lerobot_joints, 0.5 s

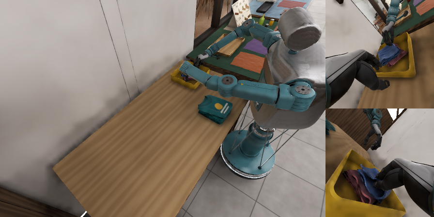R joints 99 67 -128 82 31 33 49, 570 -343 873, 40 38 -83, 60 58 55, 0, tips 16 38 126, 22 52 126, 4 52 127. L joints 91 -9 -80 29 111 -54 -52, 623 -116 935, 4 -16 -99, -22 96 -17, 47, tips 15 -16 124, 21 -78 125, 4 -78 125. Torso joints 264. Base. Camera 493 878 1719, 21 -63 -75, -97 -25 -7
{"right_j1.pos": 99.2, "right_j2.pos": 67.1, "right_j3.pos": -127.9, "right_j4.pos": 81.7, "right_j5.pos": 31.2, "right_j6.pos": 32.9, "right_j7.pos": 49.4, "right_grip.pos": 0, "right_thumb_x.pos": 15.6, "right_thumb_y.pos": 38.0, "right_thumb_z.pos": 125.6, "right_index_x.pos": 21.8, "right_index_y.pos": 52.0, "right_index_z.pos": 125.9, "right_middle_x.pos": 4.0, "right_middle_y.pos": 52.0, "right_middle_z.pos": 126.9, "left_j1.pos": 91.3, "left_j2.pos": -8.9, "left_j3.pos": -80.5, "left_j4.pos": 29.1, "left_j5.pos": 111.3, "left_j6.pos": -54.5, "left_j7.pos": -51.8, "left_grip.pos": 49, "left_thumb_x.pos": 15.1, "left_thumb_y.pos": -16.2, "left_thumb_z.pos": 124.1, "left_index_x.pos": 21.1, "left_index_y.pos": -77.9, "left_index_z.pos": 125.2, "left_middle_x.pos": 4.3, "left_middle_y.pos": -78.1, "left_middle_z.pos": 125.3, "t1.pos": 264.3, "forward.pos": 0.0, "left.pos": 0.0, "turn_left.pos": 0.0}

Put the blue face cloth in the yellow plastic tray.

{"right_j1.pos": 97.5, "right_j2.pos": 66.3, "right_j3.pos": -125.9, "right_j4.pos": 77.1, "right_j5.pos": 23.9, "right_j6.pos": 38.1, "right_j7.pos": 55.3, "right_grip.pos": 0, "right_thumb_x.pos": 16.8, "right_thumb_y.pos": 55.1, "right_thumb_z.pos": 119.9, "right_index_x.pos": 20.4, "right_index_y.pos": 42.2, "right_index_z.pos": 122.0, "right_middle_x.pos": 4.6, "right_middle_y.pos": 44.9, "right_middle_z.pos": 123.2, "left_j1.pos": 91.3, "left_j2.pos": -8.9, "left_j3.pos": -80.5, "left_j4.pos": 29.1, "left_j5.pos": 111.3, "left_j6.pos": -54.5, "left_j7.pos": -51.8, "left_grip.pos": 49, "left_thumb_x.pos": 15.1, "left_thumb_y.pos": -16.1, "left_thumb_z.pos": 124.0, "left_index_x.pos": 21.1, "left_index_y.pos": -77.8, "left_index_z.pos": 125.3, "left_middle_x.pos": 4.3, "left_middle_y.pos": -77.7, "left_middle_z.pos": 125.8, "t1.pos": 264.1, "forward.pos": 0.1, "left.pos": 0.2, "turn_left.pos": 0.0}
